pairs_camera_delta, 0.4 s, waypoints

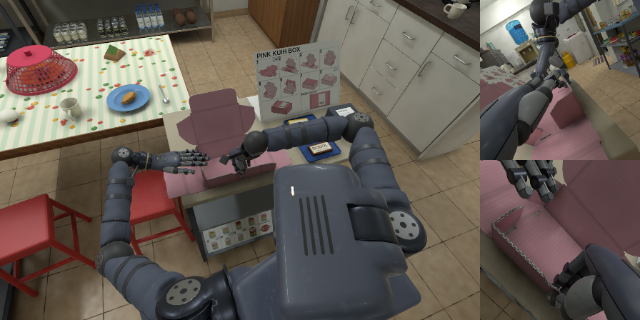R -1 45 927, 9 74 66, -51 -54 67, 0, tips 17 33 123, 20 45 123, 3 43 123, -12 43 120, -28 49 109. L -193 63 899, 49 56 67, -85 47 22, 30, tips 56 -104 74, 27 -144 97, 4 -154 102, -18 -145 98, -40 -123 85. Base. Camera 1596, 3 -60 -80

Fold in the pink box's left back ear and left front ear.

R: position x=+2 y=+7 z=+10 rotation rx=-0.9 ry=+5.2 rz=+6.0 thumb thumb_x=+2 thumb_y=+31 thumb_z=-14 index index_x=-1 index_y=-15 index_z=-8 middle middle_x=+2 middle_y=-6 middle_z=-4 ring ring_x=+0 ring_y=-1 ring_z=-1 little little_x=+0 little_y=+0 little_z=+0 | L: position x=+0 y=-10 z=+20 rotation rx=-1.6 ry=+4.0 rz=+1.9 index index_x=+0 index_y=+0 index_z=+0 middle middle_x=+0 middle_y=+0 middle_z=+0 ring ring_x=+0 ring_y=+0 ring_z=+0 little little_x=-1 little_y=+1 little_z=+0 | base forward=+0 left=+0 turn_left=+0.0
